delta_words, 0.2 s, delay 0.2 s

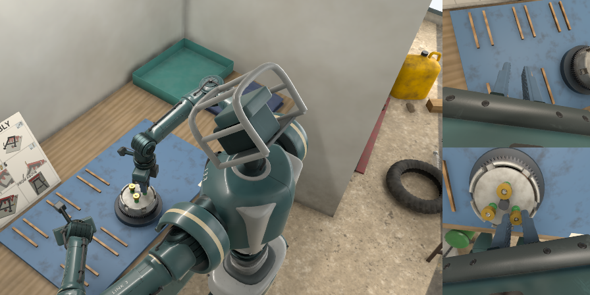R -145 1267 1016, 0 100 0, 22 0 98, 19. L -344 1236 811, -32 75 58, 87 -1 49, 21. Base. Camera 2233, 7 72 69, 100 -9 0

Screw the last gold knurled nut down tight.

R right 0 cw 53 close 9 L right 0
